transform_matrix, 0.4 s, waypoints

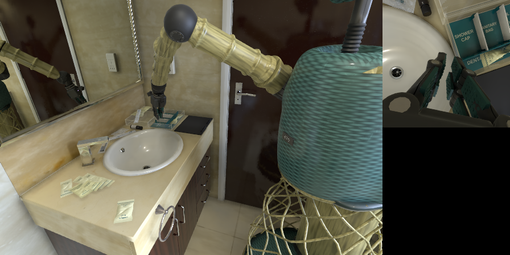R 637 -667 134, 10 -33 -94, -90 -43 6, 13. Base. Camera 633 553 634, -15 -88 -45, -98 18 -4
matrix: 0.426 -0.899 0.099 0.637 -0.839 -0.434 -0.328 -0.667 0.338 0.056 -0.939 0.134; gripper: 0.013
base: 0.000 0.000 0.000

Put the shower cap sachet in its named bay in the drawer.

matrix: 0.746 -0.627 0.225 0.695 -0.599 -0.779 -0.184 -0.576 0.291 0.003 -0.957 0.138
